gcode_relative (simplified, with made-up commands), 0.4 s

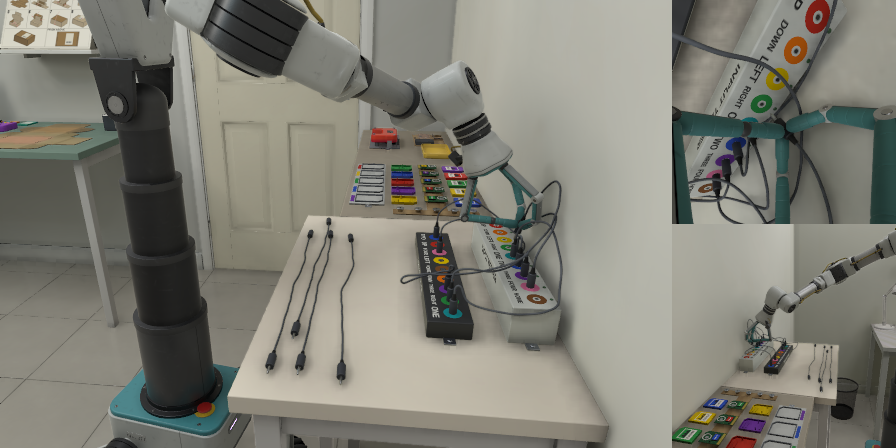R 740 23 86, 51 3 -86, 84 19 51, 5, tips 0 -6 164, 10 4 169, -9 3 169. Base. Camera 611 -817 426, -23 90 -38, 97 25 0

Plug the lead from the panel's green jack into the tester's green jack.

G91 G1 X-0.2 Y0.2 Z-0.9 A0.0 B0.0 C0.0 S0.0
